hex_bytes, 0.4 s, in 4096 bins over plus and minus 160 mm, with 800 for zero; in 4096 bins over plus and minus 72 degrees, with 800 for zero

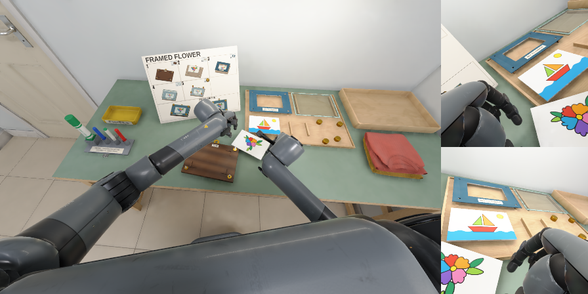R 213 589 375, -20 96 17, 69 2 73, 17, tips 17 23 123, 26 69 125, 6 44 75, -13 40 67. L 51 597 475, 24 96 -12, -34 -3 -94, 17, tips 16 -23 124, 26 -70 125, 6 -44 75, -13 -40 67. Base. Head -9 57. Camera 1410, 0 84 54, 100 0 0

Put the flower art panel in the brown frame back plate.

8008008007FE80780FD3880080080080080080080080080080080080080B7EF813800800800D20800800800800800800800800800800800800800800800800800
